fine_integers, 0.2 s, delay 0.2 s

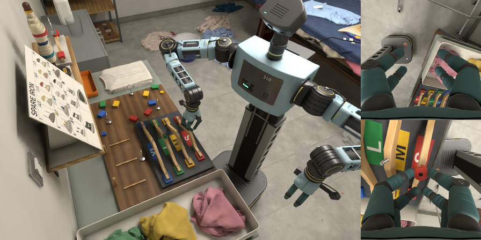R 336 -173 152, 0 0 -100, -100 4 0, 18, tips 19 -17 131, 19 17 131, -19 9 128, -19 -10 128. L 359 380 292, 0 0 -100, 100 0 0, 54, tips 18 35 131, 19 -35 131, -19 -34 131, -19 35 131. Base. Camera 922 362 1091, -46 -48 -75, -74 68 2
33567,-17287,15176,21774,-22623,-9,1799,1898,-1672,13094,1857,1747,13107,-1857,868,12840,-1857,-1022,12848,35935,37953,29185,-22255,-22154,49,5408,1836,3533,13113,1857,-3495,13082,-1857,-3444,13076,-1857,3501,13099,0,0,0

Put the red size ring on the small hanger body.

33567,-17278,13567,21779,-22639,-8,304,1898,-1061,12916,1857,858,12815,-1857,799,12850,-1857,-991,12835,35919,37940,29191,-22248,-22145,30,5450,1838,3533,13115,1857,-3567,13093,-1857,-3466,13079,-1857,3479,13038,-2,-7,4
